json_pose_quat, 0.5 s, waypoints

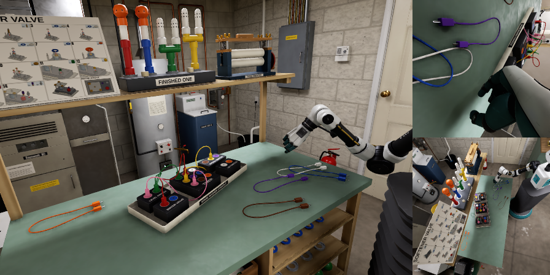R 514 -334 98, 51 -43 -74, 36 89 -28, 16, tips 15 25 124, 15 68 125, 7 43 74, -10 40 66, -21 39 59. Base. Camera 369 792 547, 45 -83 -32, -89 -46 -6
{"arm": {"position": [0.514, -0.334, 0.098], "rotation": [0.301, 0.131, 0.925, -0.192], "gripper": 0.016, "thumb": [0.015, 0.025, 0.124], "index": [0.015, 0.068, 0.125], "middle": [0.007, 0.043, 0.074], "ring": [-0.010, 0.040, 0.066], "little": [-0.021, 0.039, 0.059]}, "base": [0.000, 0.000, 0.000]}

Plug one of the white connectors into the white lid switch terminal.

{"arm": {"position": [0.449, -0.350, 0.096], "rotation": [0.244, -0.123, 0.954, -0.128], "thumb": [0.015, 0.025, 0.125], "index": [0.015, 0.069, 0.126]}}
